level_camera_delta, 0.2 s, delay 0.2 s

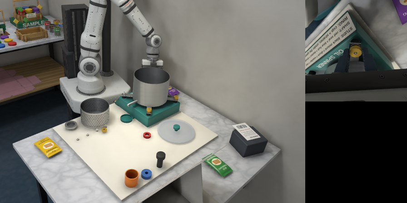R 61 766 1375, 3 96 -27, 99 1 14, 26. Base. Camera 872, 5 55 84, 100 -9 0

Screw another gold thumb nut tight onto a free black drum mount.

R498500510500500500499 B500500500
